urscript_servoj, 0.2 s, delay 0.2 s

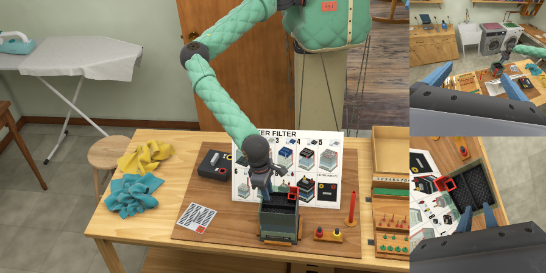R joints 84 50 -95 75 -86 73 -42, 930 -429 217, 6 13 -99, 91 -42 0, 26. L joints 66 39 -26 133 -119 90 26, 666 134 705, 75 -51 -43, -61 -78 -14, 110. Torso joints 814. Base. Camera 1973 -522 1394, -76 -6 -64, 3 99 -14
servoj([1.4623, 0.8706, -1.6502, 1.3045, -1.5004, 1.2760, -0.7247]) # right
rq_move(196) # right
servoj([1.1571, 0.6768, -0.4492, 2.3204, -2.0723, 1.5645, 0.4539]) # left
rq_move(0) # left
set_torso([0.814])
set_base([0.000, 0.000, 0.0000])

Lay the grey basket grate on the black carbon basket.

servoj([1.3975, 1.0434, -1.6323, 1.3713, -1.5481, 1.0197, -0.2201]) # right
servoj([1.1503, 0.6795, -0.4481, 2.3238, -2.0745, 1.5610, 0.4530]) # left
set_torso([0.817])
set_base([0.000, 0.000, 0.0006])
